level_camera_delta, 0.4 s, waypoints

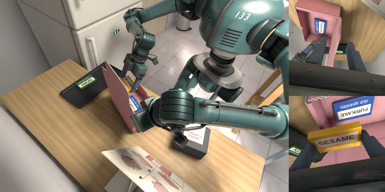R -45 537 508, -34 92 -22, 53 -1 -85, 88. L 19 432 261, -27 87 41, -84 -1 -54, 40. Base. Camera 647, 4 78 63, 100 -6 0

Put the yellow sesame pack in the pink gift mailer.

R528564446500500500497 L499501501500500500500 B500500500
